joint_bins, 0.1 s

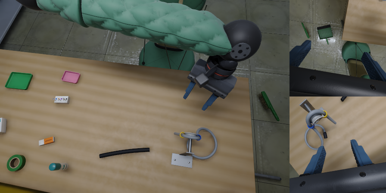R joints 110 9 -96 101 -94 94 -69, 702 179 1009, 37 -16 -91, -35 -94 2, 55. L joints 0 119 20 115 124 -93 31, 557 484 1174, 0 0 -100, 0 -100 0, 110. Torso joints 516. Camera 911 94 1506, -34 -14 -93, -25 97 -5

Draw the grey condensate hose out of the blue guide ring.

126 121 124 122 122 127 134 128 128 128 128 128 128 128 128 255 128
